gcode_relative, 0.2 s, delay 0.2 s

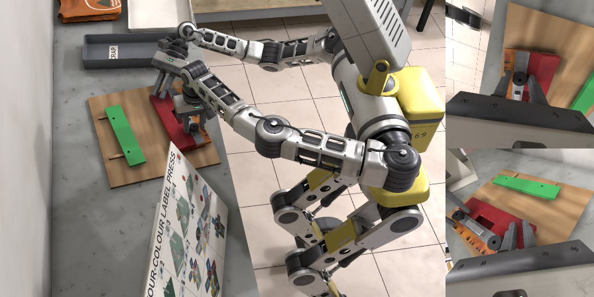R 569 -297 49, 46 70 -54, 84 -55 0, 14. L 477 -151 51, 0 0 -100, 98 18 0, 36. Base. Camera 616 981 1314, -13 -63 -77, -99 14 5

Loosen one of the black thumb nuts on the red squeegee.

T2 G91 G1 X-0.8 Y-0.2 Z-0.5 A0.0 B0.0 C-23.4 S36.3
